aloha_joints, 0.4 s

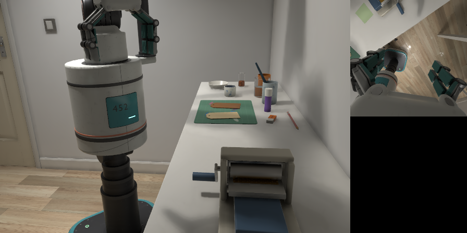R joints 18 17 130 0 90 -18, 523 -163 285, 0 0 -100, 0 -100 0, 120. Torso joints 178. Camera 1110 -440 361, -78 54 -32, 58 81 -4
[0.320, 0.297, 2.265, 0.000, 1.570, -0.321, 1.00, 0.178]

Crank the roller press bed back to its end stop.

[0.320, 0.295, 2.263, 0.000, 1.570, -0.321, 1.00, 0.148]
